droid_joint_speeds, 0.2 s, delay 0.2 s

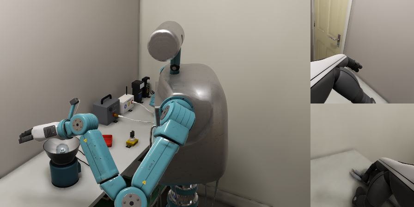R joints -28 16 45 107 -19 -90 147, 74 -676 -1, 15 -65 -75, -97 -24 0, 10, tips 18 29 106, 18 65 107, 6 43 74. L joints 38 41 -11 129 38 -77 92, 546 212 314, 45 -70 -55, -84 -54 -1, 96, tips 15 12 123, 21 -106 124, 4 -106 125. Torso joints 286. Base. Camera 147 1171 878, 0 -91 -41, -100 -2 4

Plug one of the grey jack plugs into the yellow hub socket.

[0.05, 0.02, -0.01, -0.03, -0.02, -0.04, 0.01, 0.89, 0.000, 0.000, 0.000, 0.000, 0.000, 0.000, 0.000, 0.000, 0.000, 0.00, 0.00, 0.00, 0.00, 0.00, 0.00, 0.00, 0.00, 0.000, 0.000, 0.000, 0.000, 0.000, 0.000, 0.000, 0.000, 0.000, 0.000, 0.000, 0.000, 0.00]
